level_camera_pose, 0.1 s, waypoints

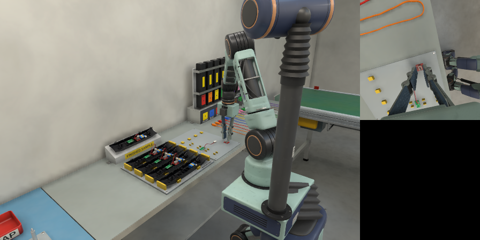R 229 603 1270, 0 100 1, 73 1 -69, 20. Base. Camera 1448, -1 37 93, 100 3 0
R557651567500600501573501431020 B500500500

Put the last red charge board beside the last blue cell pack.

R557655567
